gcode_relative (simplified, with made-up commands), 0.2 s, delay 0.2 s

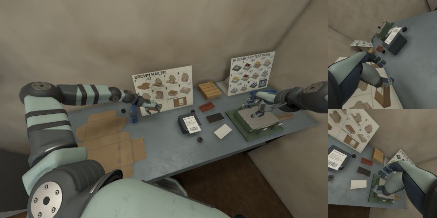R 476 -236 345, -2 1 -100, 98 17 -1, 33, tips 13 16 105, 20 62 105, 5 62 106, -8 34 55. L 498 201 127, 9 -16 -98, -46 87 -19, 42, tips 12 -12 105, 20 -67 105, 5 -67 105, -8 -34 56. Base. Head 17 53. Camera 127 20 695, 58 18 -80, 29 -96 0

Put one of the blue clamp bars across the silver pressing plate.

T1 G91 G1 X0.0 Y0.4 Z0.1 A0.0 B0.0 C0.0 S33.8
T2 G91 G1 X-24.1 Y1.1 Z-0.8 A0.0 B0.0 C0.0 S42.3
